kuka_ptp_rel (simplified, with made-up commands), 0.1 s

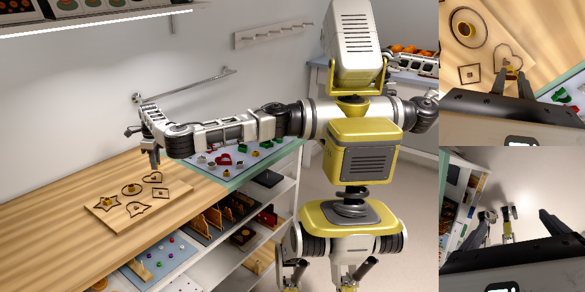R joints 114 61 -94 125 -71 97 -115, 336 -224 200, 0 0 -100, 0 -100 0, 110. L joints 94 113 -97 91 -92 87 54, 210 631 71, 0 0 -100, 97 -23 0, 25. Torso joints 349. Base. Camera -902 410 722, 88 -2 -47, -3 -100 -3

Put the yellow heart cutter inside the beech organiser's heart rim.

L: PTP_REL {A1 -0.20, A2 0.24, A3 -0.89, A4 -0.53, A5 0.17, A6 -0.99, A7 1.67}
L: GRIP(18.9)
